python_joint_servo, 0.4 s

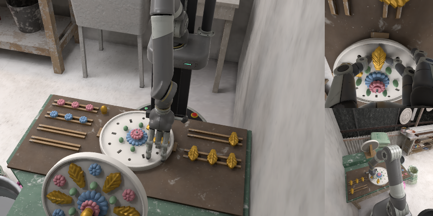R joints 9 31 14 117 -23 38 8, 533 29 824, 0 0 -100, 100 -5 0, 37, tips 0 -32 176, 30 95 176, 0 28 178, -30 96 176. Torso joints 714. Camera 1484 138 1959, -70 -8 -70, -16 99 4
arm.servo_j([0.152, 0.547, 0.249, 2.048, -0.409, 0.663, 0.140])
arm.gripper.move(0.037)
arm.move_thumb(0.000, -0.032, 0.176)
arm.move_index(0.030, 0.095, 0.176)
arm.move_middle(0.000, 0.028, 0.178)
arm.move_ring(-0.030, 0.096, 0.176)
torso.move(0.714)

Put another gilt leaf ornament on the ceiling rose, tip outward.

arm.servo_j([0.152, 0.548, 0.246, 2.049, -0.407, 0.659, 0.147])
arm.gripper.move(0.038)
arm.move_thumb(0.000, -0.033, 0.176)
arm.move_index(0.030, 0.094, 0.176)
arm.move_middle(0.000, 0.030, 0.178)
